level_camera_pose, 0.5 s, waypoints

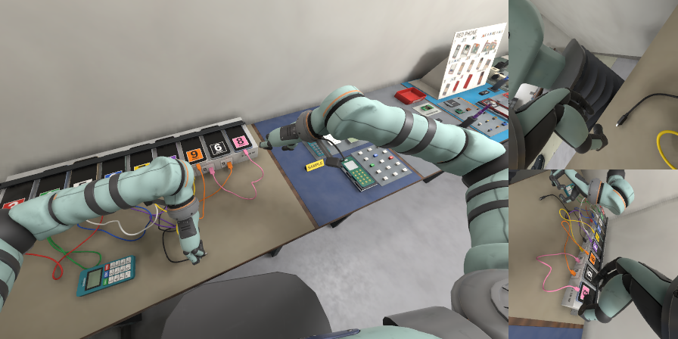R 69 365 328, 1 91 42, -100 0 3, 13, tips 14 21 91, 14 58 92, 5 36 62. L -128 489 109, 11 99 3, -28 0 96, 11, tips 14 -23 90, 15 -57 91, 5 -37 62. Base. Head -9 46. Camera 1330, 2 82 58, 100 -2 0
R517591332501591542400500503013t500500500i500500500m500500500 L468622277511599503472500596011t500500500i500500500m500500500 B500500500 E500500

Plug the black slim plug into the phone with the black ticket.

L468632277510599502473500596011t500499500m500500499
